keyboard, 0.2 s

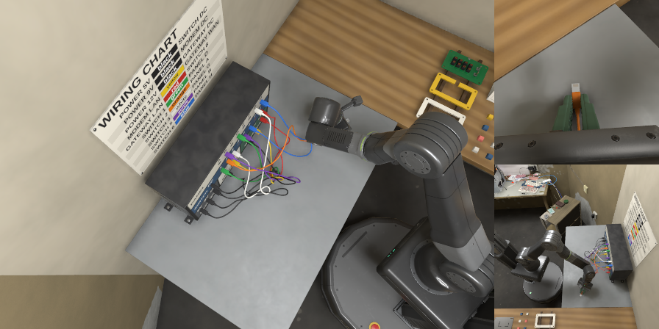R 314 1101 496, 45 86 23, 46 0 -89, 12. Base. Camera 1878, -1 95 30, 100 1 0

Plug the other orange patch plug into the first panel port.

> a2 r20 s3 x12
